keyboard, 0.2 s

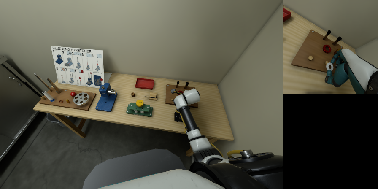R 298 696 472, 0 100 1, 42 -1 91, 14, tips 17 26 107, 18 66 108, 6 44 68, -9 40 60, -21 39 54. Base. Camera 1543, 0 79 61, 100 0 0

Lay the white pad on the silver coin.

> a6 r10 s36 q6 x14 middle 0 0 -2 ring -1 1 -1
